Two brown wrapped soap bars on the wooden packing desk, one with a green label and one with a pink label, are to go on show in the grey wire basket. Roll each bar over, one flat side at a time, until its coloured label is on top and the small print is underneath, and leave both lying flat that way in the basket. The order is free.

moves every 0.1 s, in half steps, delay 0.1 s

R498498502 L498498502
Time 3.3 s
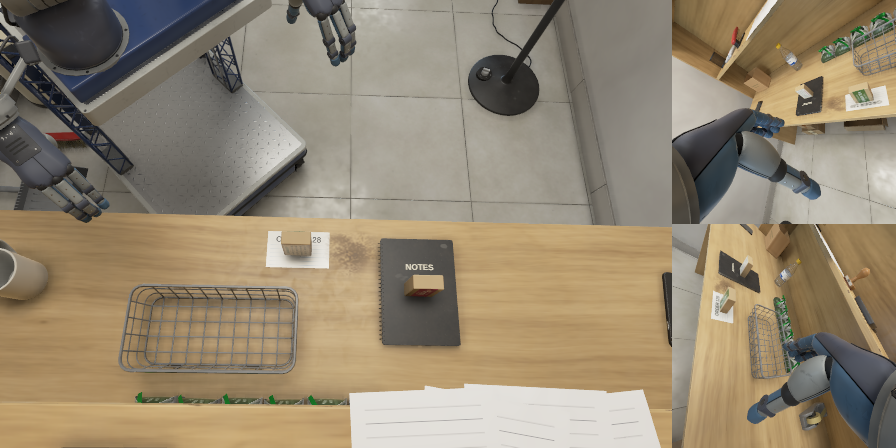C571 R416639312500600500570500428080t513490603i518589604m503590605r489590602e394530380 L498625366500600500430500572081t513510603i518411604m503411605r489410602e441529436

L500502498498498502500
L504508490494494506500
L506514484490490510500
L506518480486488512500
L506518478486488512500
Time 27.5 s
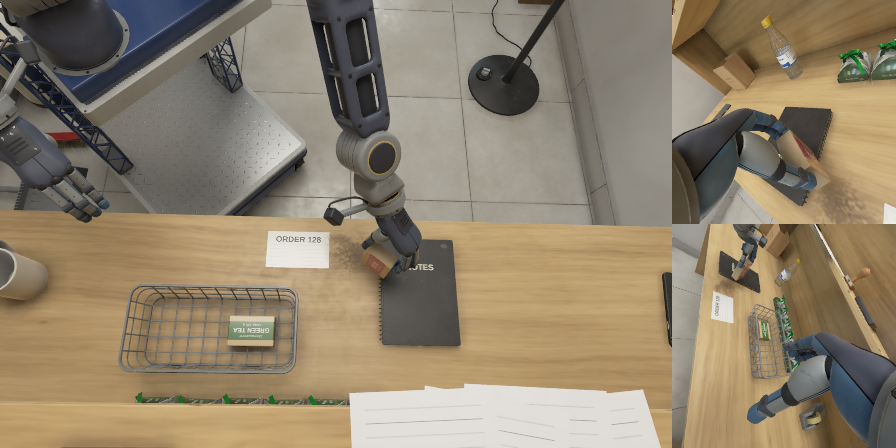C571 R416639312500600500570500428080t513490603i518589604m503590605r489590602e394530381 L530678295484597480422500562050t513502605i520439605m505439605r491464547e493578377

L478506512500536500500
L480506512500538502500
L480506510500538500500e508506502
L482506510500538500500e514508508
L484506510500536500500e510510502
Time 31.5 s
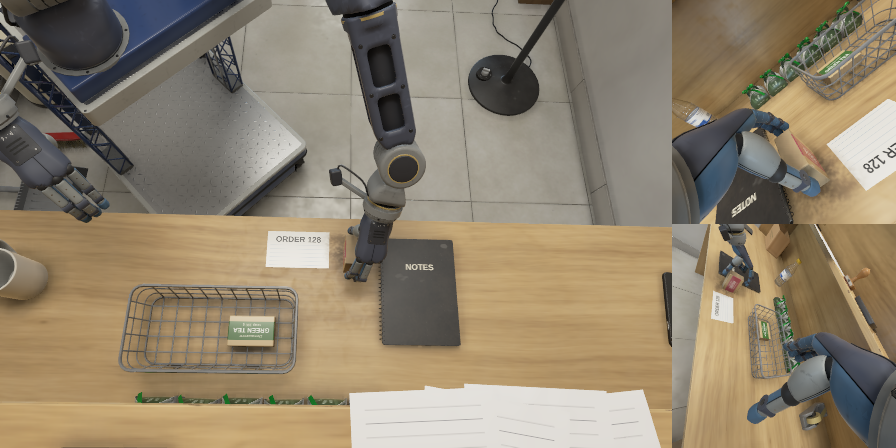C571 R416639312500600500570500428080t513490603i518589604m503590605r489590602e394530380 L516689299475597498500502600081t513509604i520415605m505416606r491466550e502590378

Lr500500504
hold
L498496500r500500502
L498494502498500496500
L498494502498500492500
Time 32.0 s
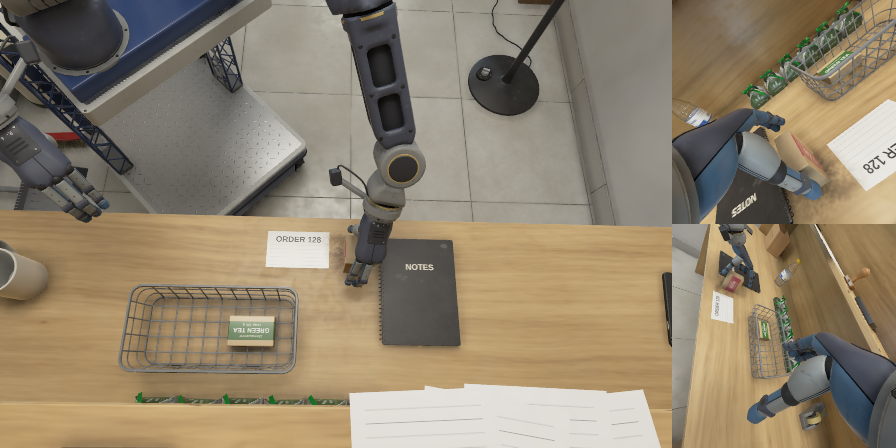C571 R416639312500600500570500428080t513490603i518589604m503590605r489590602e394530380 L516689299475597498500502600081t513511603i520410604m505410605r491466555e502590378

L498494502500500488500
L496496502502500486500
L496496502500500484500
L496494502500500480500
L496492502500500476500
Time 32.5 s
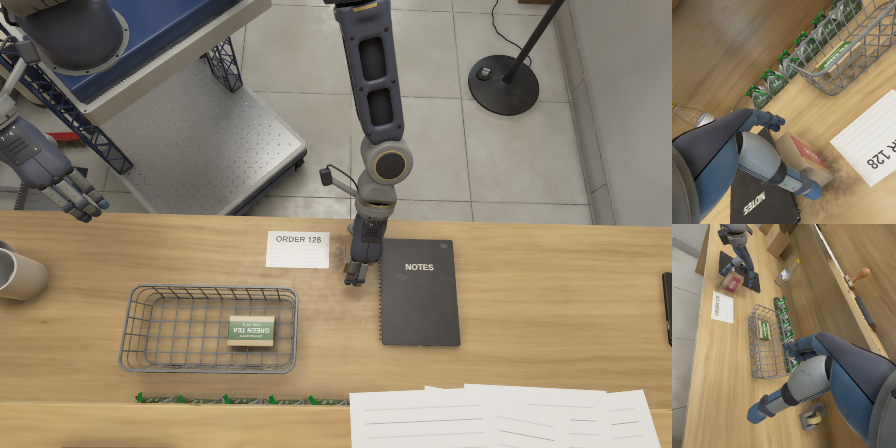C571 R416639312500600500570500428080t513490603i518589604m503590605r489590602e394530380 L516688299488599498500502600081t513511603i520410604m505410605r491466555e501586379

L494494502500500472500
L494494504500498468500
L492496504500498466500
L492496504500500466500
L494494504500500464500e518510514
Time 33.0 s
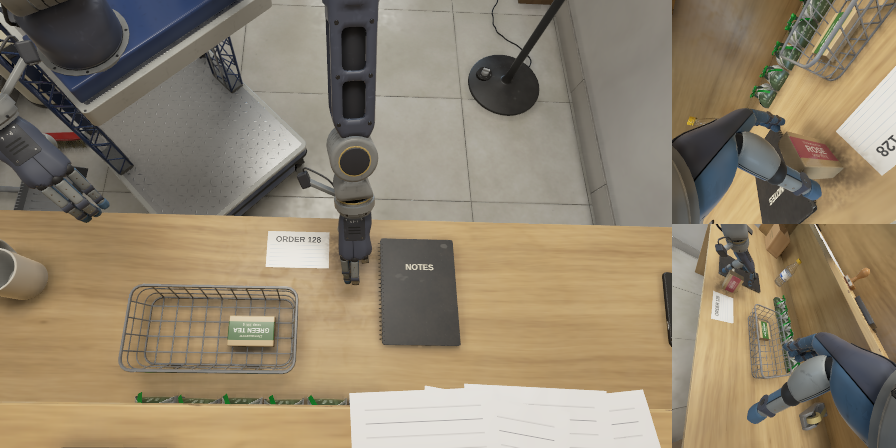C571 R416639312500600500570500428080t513490603i518589604m503590605r489590602e394530380 L516687300517599498500502600081t513511603i520410604m505410605r491466555e502583382

L494494502500500464500
L494496502500500464500
L494496502500498464500
L492498504500498464500
L492502504500500464500e486512478
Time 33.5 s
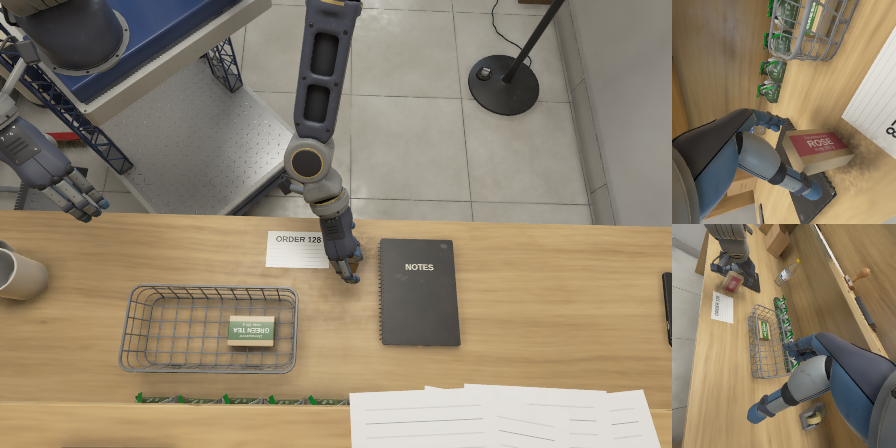C571 R416639312500600500570500428080t513490603i518589604m503590605r489590602e394530381 L515686300548587499500501600081t513511603i520410604m505410605r491466555e503584382

L494504504500500464500
L494506504500500464500
L494506502500500464500
L494508504500500466500
L494510504500500468500
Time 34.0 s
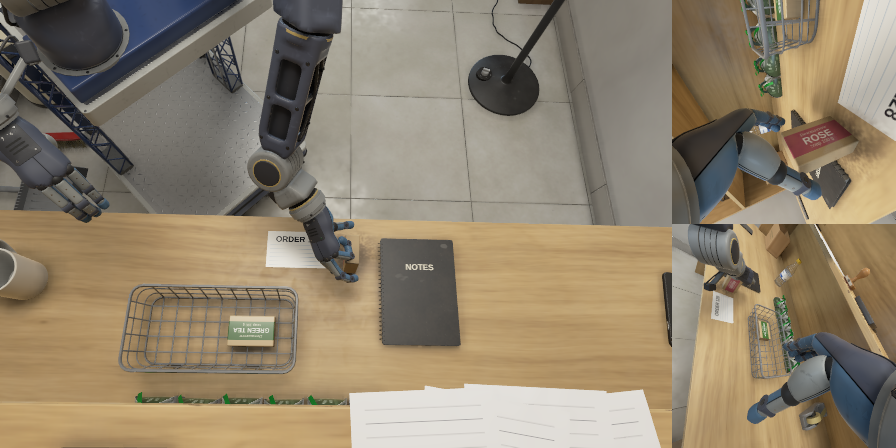C571 R416639312500600500570500428080t513490603i518589604m503590605r489590602e394530381 L515687301575566499501501600081t513511603i520410604m505410605r491466555e497588374

L494510504500500470500
L496510504500500474500
L498508504500500478500
L496508504500500482500
L496506504500500484500
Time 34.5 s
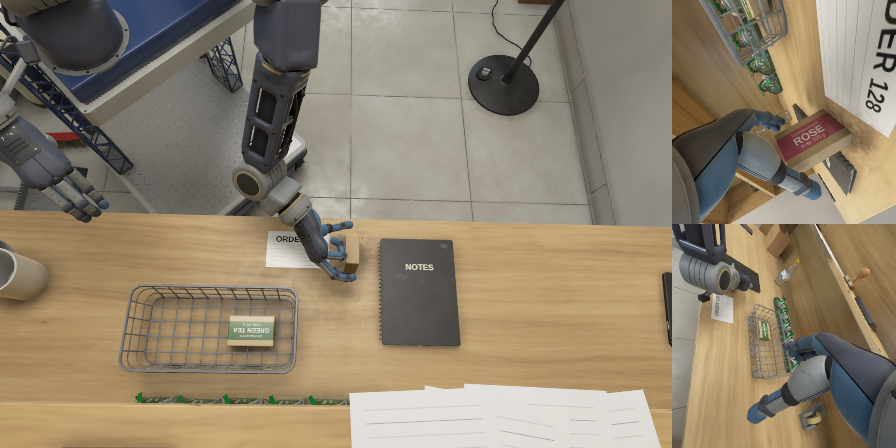C571 R416639312500600500570500428080t513490603i518589604m503590605r489590602e394530381 L514690301589546499501501600081t513511603i520410604m505410605r491466555e491595366

L498506502500500488500
L498504502500500492500e498516494
L498500502500500494500
L500500502
hold
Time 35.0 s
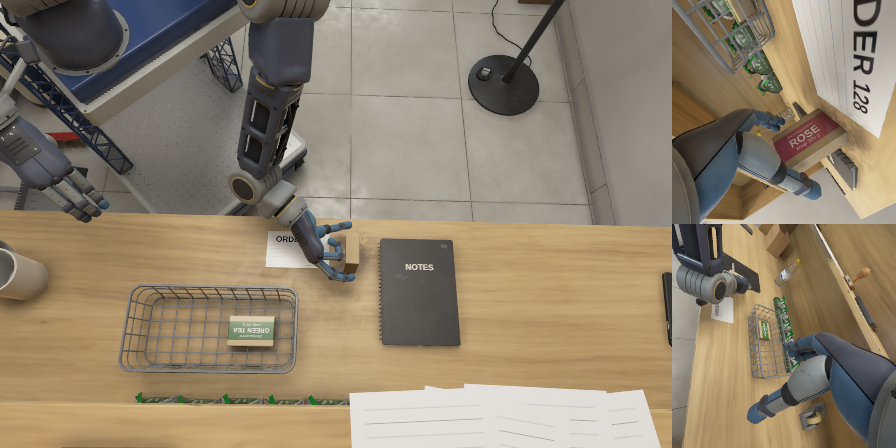C571 R416639312500600500570500428080t513490603i518589604m503590605r489590602e394530381 L514691301592538499501500600081t513511603i520410604m505410605r491466555e489599364

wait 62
Lt499490501i500507501m500506500
Li500510501
Li500509501m500506500
Lt500494500i500507500m500506500
Lt500493500i500507500m500506500
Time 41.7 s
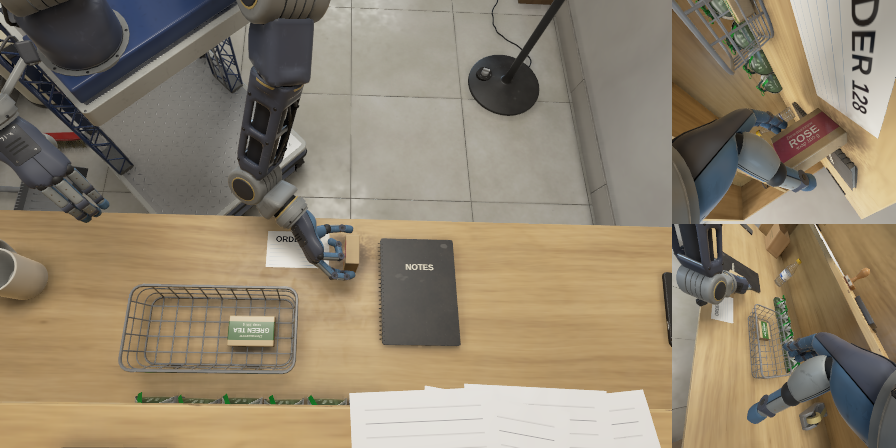C571 R416639312500600500570500428080t513490603i518589604m503590605r489590602e394530381 L514691301592538499501500600072t512502604i520420605m505416605r491466555e489599364

Lt500493500i500506500m500506500
Lt500493500i500507500m500506500
Lt500494500i500506500m500505500
Lt500494500i500501500m500505500
Lt500499500m500505500
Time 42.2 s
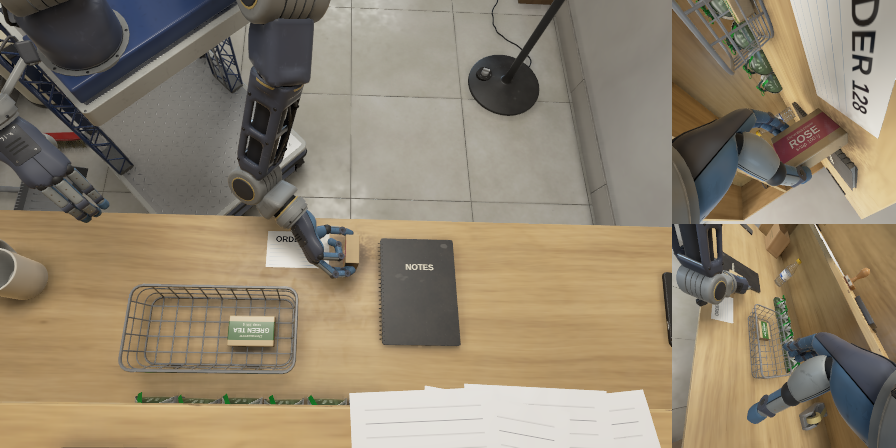C571 R416639312500600500570500428080t513490603i518589604m503590605r489590602e394530381 L514691301592538499501500600055t512493604i520428605m505425605r491466555e489599364

Lm500505500
Lt500498500i500502500m500500501
Lt501486499i499508500m500505499r500500499
Lt502474496i499513499m500510498r500500497
Lt503466493i499517499m500515497
hold
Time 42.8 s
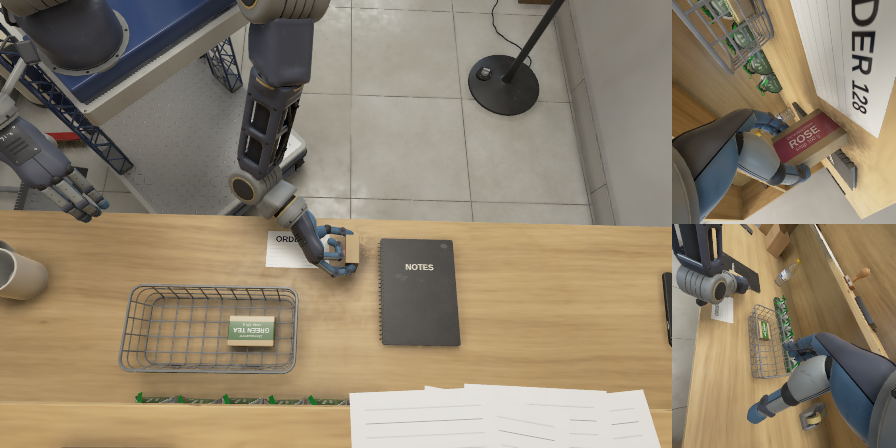C571 R416639312500600500570500428080t513490603i518589604m503590605r489590602e394530381 L514691302592538499501500600050t512491604i520429605m505428605r491466554e489599364

L498496502t503467492i499518498m499516497r500500498
L498490502r500500498
L498482500r500500498
L494470498500500504500
L486462494500500510500r500499498
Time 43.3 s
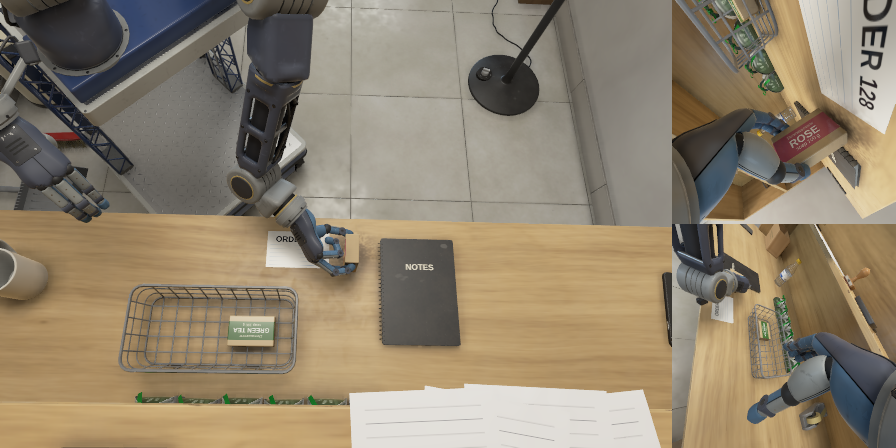C571 R416639312500600500570500428080t513490603i518589604m503590605r489590602e394530381 L514689301592539499501500600049t513490605i520429605m505428605r491466551e488598364

L478456490500500516500
L470452486500500520500
L462446482500500524500t502467491r500499498e500450522
L456444480500500528500
L454440478500500532500
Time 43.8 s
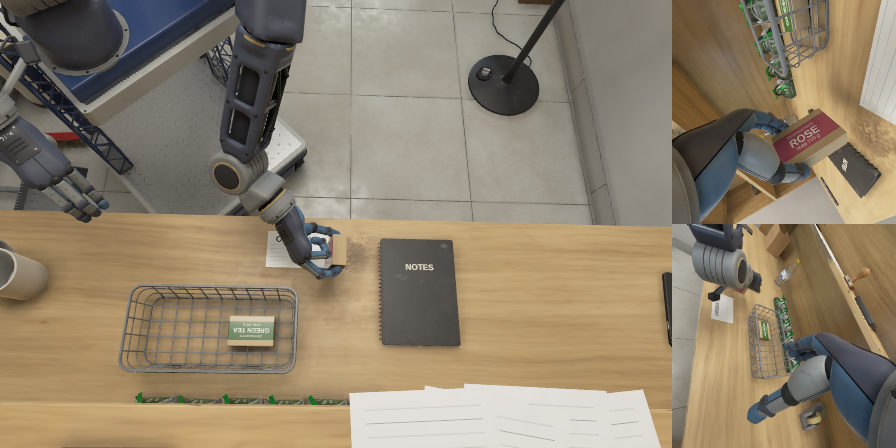C571 R416639312500600500570500428080t513490603i518589604m503590605r489590602e394530381 L506677297584555499501500600049t513490605i520429605m505428605r491465548e488585368

L448436474500500534500
L446438472500500536500
L446442474502500536500e496464524
L446450474502500538500
L446460472500502538500
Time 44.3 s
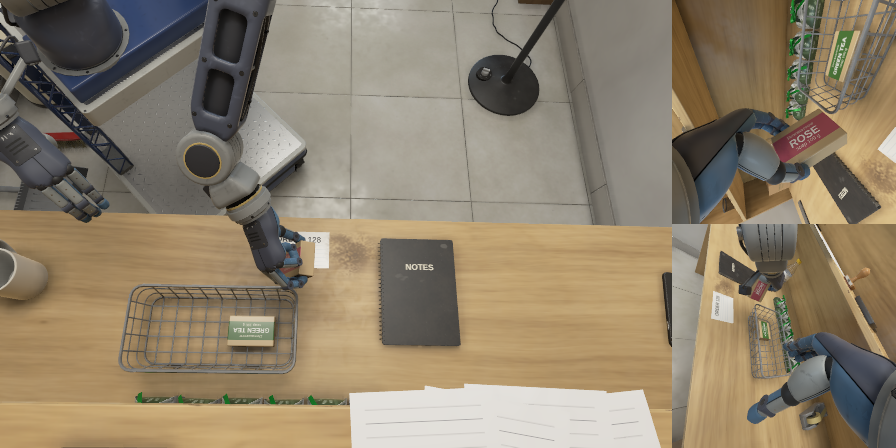C571 R416639312500600500570500428080t513490603i518589604m503590605r489590602e394530380 L491662290561579500501500600049t512490605i520429605m505428605r491464547e485572375

L446472472500502538500
L446480472500500538500
L446490472500500536500
L446500472500500536500
L446512474500500538500e522542486
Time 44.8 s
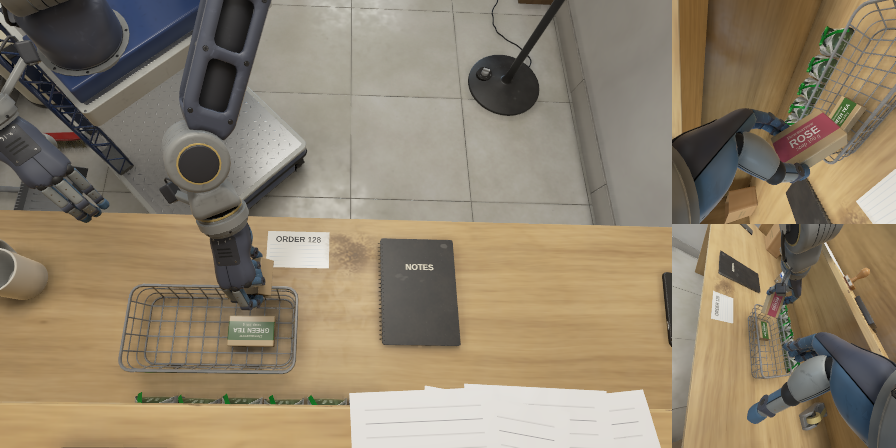C571 R416639312500600500570500428080t513490603i518589604m503590605r489590602e394530381 L475657282530595499502500600049t512490605i520429605m505428605r491464547e485571376

L446520474500500538500
L446528474500500538500
L446534472500500538500
L448542472500500538500
L446546474500500538500
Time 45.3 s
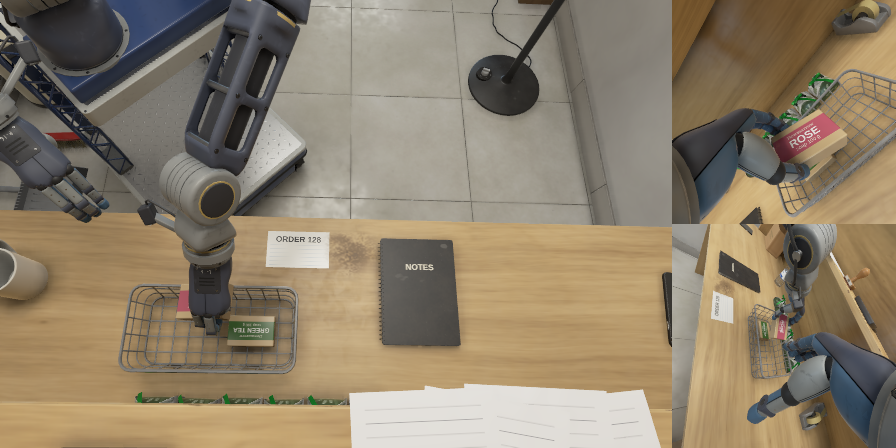C571 R416639312500600500570500428080t513490603i518589604m503590605r489590602e394530381 L459665274494600500502500600049t512490605i520429605m505428605r491464547e490585371

L446546474500500536500
L450542474500500534500
L460534480500500528500
L472526488500500520500
L486512494500500510500
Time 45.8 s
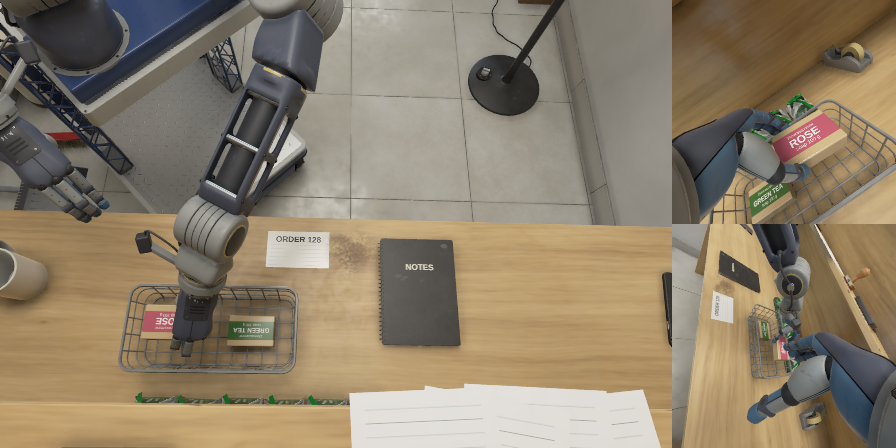C571 R416639312500600500570500428080t513490603i518589604m503590605r489590602e394530381 L446677267464593501501500600049t512490605i520429605m505428605r491464547e493606365

hold
hold
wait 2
L498516502500500502500
L500536502502500504500
L500554502502498506500
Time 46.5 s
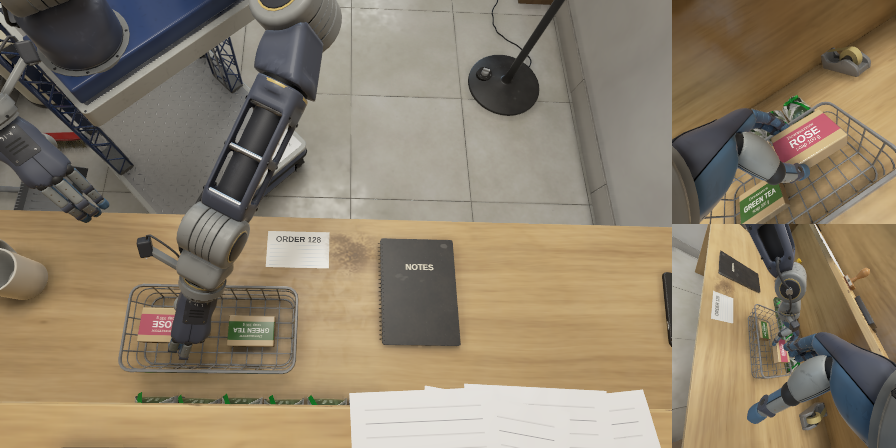C571 R416639312500600500570500428080t513490603i518589604m503590605r489590602e394530381 L445679266461592501501500600049t512490605i520429605m505428605r491464547e492611364

L500560502502498506500
L500560502502498504500
L500552500
L500542502500500502500
L500534502
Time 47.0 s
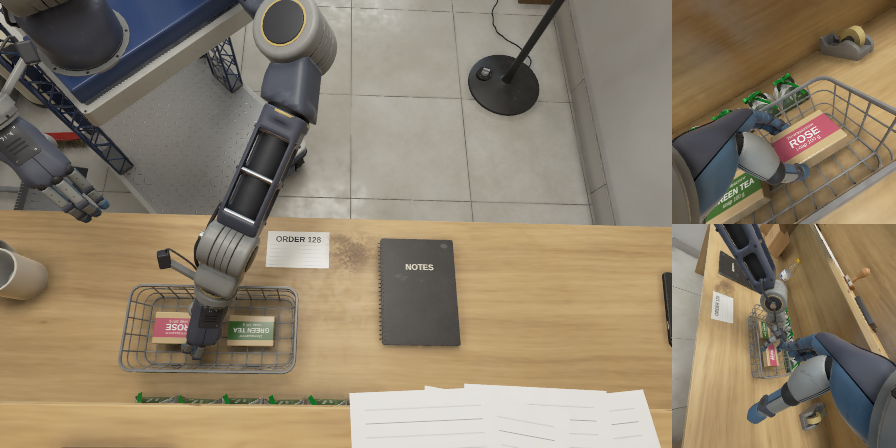C571 R416639312500600500570500428080t513490603i518589604m503590605r489590602e394530381 L445695266457590502500498600049t512490605i520429605m505428605r491464547e492624363

L500524502
L498516502
L498508502
hold
hold
Lt501483498i499509500m500508499
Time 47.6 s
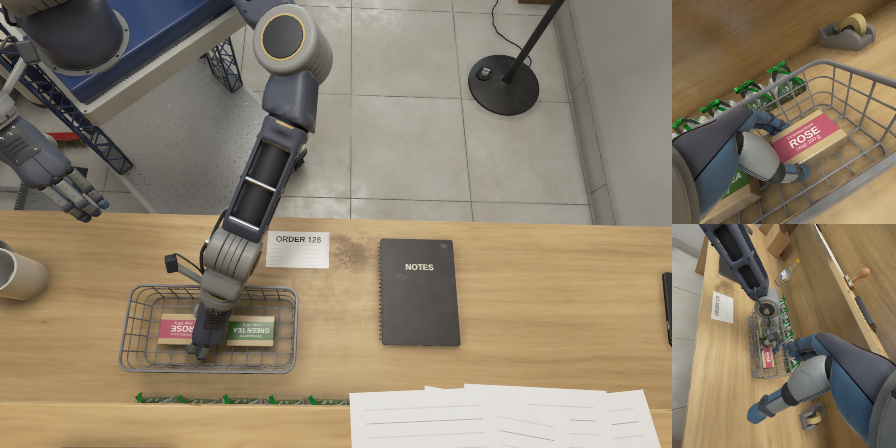C571 R416639312500600500570500428080t513490603i518589604m503590605r489590602e394530381 L445701266457590502500498600049t512491605i520429605m505428605r491464547e491629363

Lt500499500i500500501m500501500
Lt500502500i500498500m500498500
Lt500504500i500496500m500496500
Lt500512499i500490499m500490500r500501502
Lt500513499i500488499m500487500r500501504
Lt501508500i499494500m500494500r500501504
Lt501501500i499500500m500501500r500501505
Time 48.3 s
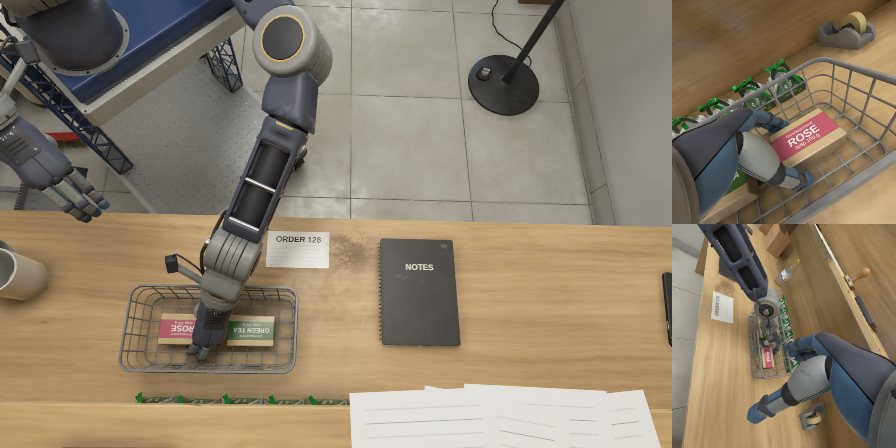C571 R416639312500600500570500428080t513490603i518589604m503590605r489590602e394530381 L445702266457590502500498600070t512501604i521419605m505419605r491465549e491629363

L500492502r500501504
L500480502i500502500m500502500
L500470502r500500502
L498462502
L500454502
